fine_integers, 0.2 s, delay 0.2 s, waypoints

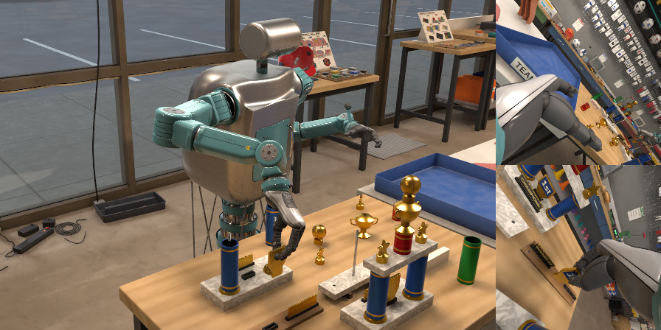R 557 -552 154, -9 -37 -92, 97 -24 0, 1, tips 15 38 124, 21 54 125, 5 55 125. L 323 328 150, 25 -97 3, -96 -24 14, 96, tips 15 12 123, 21 -106 124, 4 -106 125. Base. Camera 1145 -1441 781, -57 74 -36, 79 61 1
55680,-55234,15367,22572,17709,-4503,100,1536,3827,12430,2102,5388,12540,467,5466,12516,32267,32823,14971,14068,-9454,13067,9600,1516,1193,12311,2121,-10561,12426,406,-10614,12531,0,0,0

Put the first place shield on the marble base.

46835,-51955,15367,22641,17686,-4380,0,1708,5435,11823,2022,4379,12199,479,5031,12314,32260,32831,14927,14062,-9455,13065,9600,1513,1192,12312,2123,-10561,12426,406,-10614,12531,-28,55,4
